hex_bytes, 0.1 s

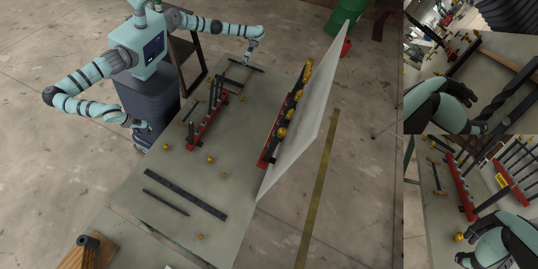R -251 873 572, 0 100 0, 99 0 12, 24, tips 13 21 105, 20 58 106, 5 57 105. L 348 971 1253, 0 100 0, 48 0 88, 33, tips 13 -17 104, 20 -62 106, 5 -62 105. Base. Camera 1015, 3 84 54, 100 -4 0

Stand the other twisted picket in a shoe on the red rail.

800800800800800800B4E8008008008008008008008008007F97FB862800800800A5C8008008008008008008007ED800800800800
